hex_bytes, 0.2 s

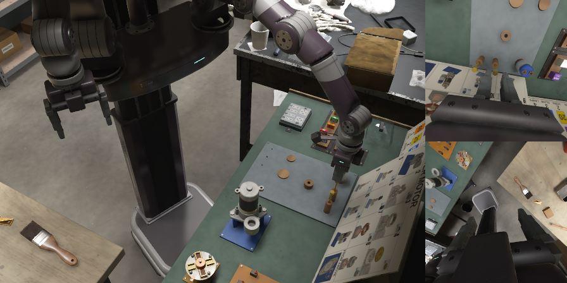R -307 645 667, 0 100 0, -93 0 -37, 94. L 339 990 784, 0 100 1, 49 -1 87, 23. Base. Camera 1119, -3 73 68, 100 4 0

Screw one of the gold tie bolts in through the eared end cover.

8047FC8008008008000007F280980B7F98087EAC2A800800800
